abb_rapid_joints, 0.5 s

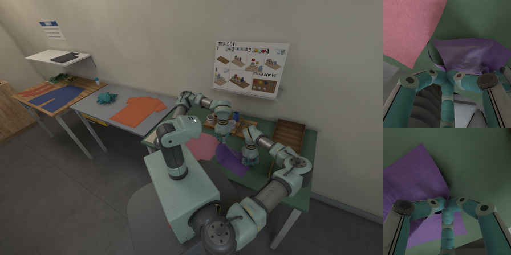R joints 91 -2 -101 86 -120 97 -4, 456 90 26, 2 -3 -100, -47 -88 2, 0, tips 0 -10 142, 5 4 141, -5 4 141. L joints 93 53 -80 131 -122 122 38, 370 228 144, 0 0 -100, 100 3 0, 0, tips 0 8 143, 6 -4 142, -4 -1 140. Torso joints 271. Base. Camera -35 -350 892, 27 70 -66, 88 -46 -13
T_ROB_R: MoveAbsJ [90.7,-1.7,-100.7,85.9,-119.5,97.2,-3.7], vmax, fine, tool0;
T_ROB_R: g_MoveTo 0.0;
T_ROB_R: Set_thumb [0.0,-10.1,142.2];
T_ROB_R: Set_index [5.0,4.1,141.3];
T_ROB_R: Set_middle [-5.0,3.7,140.8];
T_ROB_L: MoveAbsJ [93.3,52.7,-79.5,130.8,-122.2,122.2,38.2], vmax, fine, tool0;
T_ROB_L: g_MoveTo 0.0;
T_ROB_L: Set_thumb [0.0,8.0,142.9];
T_ROB_L: Set_index [5.8,-4.0,142.1];
T_ROB_L: Set_middle [-3.6,-0.9,139.7];
Set_torso [271.1];
Set_base [0.0,0.0,0.0];

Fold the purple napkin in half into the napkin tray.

T_ROB_R: MoveAbsJ [93.6,1.8,-98.4,87.2,-116.4,98.2,-7.0], vmax, fine, tool0;
T_ROB_R: g_MoveTo 23.7;
T_ROB_R: Set_thumb [0.0,11.0,128.0];
T_ROB_R: Set_index [-21.0,-11.9,117.3];
T_ROB_R: Set_middle [21.0,-12.3,117.8];
T_ROB_L: MoveAbsJ [93.3,52.8,-79.5,130.8,-122.2,122.2,38.2], vmax, fine, tool0;
T_ROB_L: g_MoveTo 25.5;
T_ROB_L: Set_thumb [0.0,-15.1,126.5];
T_ROB_L: Set_index [-21.2,12.8,116.9];
T_ROB_L: Set_middle [20.2,11.8,118.5];
Set_base [0.0,-0.2,0.0];
